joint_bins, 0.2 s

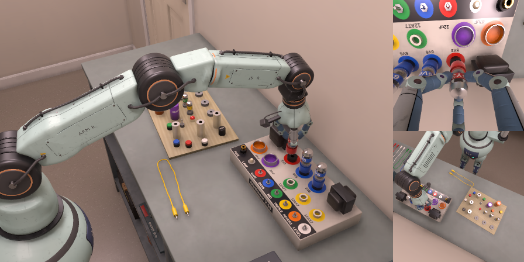R joints 10 58 43 6 66 -66, 712 -102 141, 16 5 -99, 57 81 14, 23, tips 0 -20 146, 17 10 146, -16 9 146. Torso joints 308. Base. Camera 84 -777 951, 32 68 -66, 89 -46 -4

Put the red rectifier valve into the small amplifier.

128 132 121 128 131 128 15 128 128 128 128 128 128 128 128 128 128 128 128 128
